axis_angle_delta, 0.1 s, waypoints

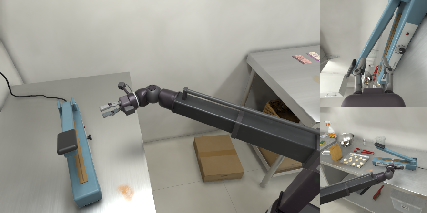R 294 -985 150, 83 -54 -10, -21 -15 -97, 35. Camera 664 -497 722, -61 -40 -69, -55 84 0

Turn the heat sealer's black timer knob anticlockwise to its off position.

position: 0.0 -0.1 -3.5; rotation: -0.58 -0.70 -0.42 1.5
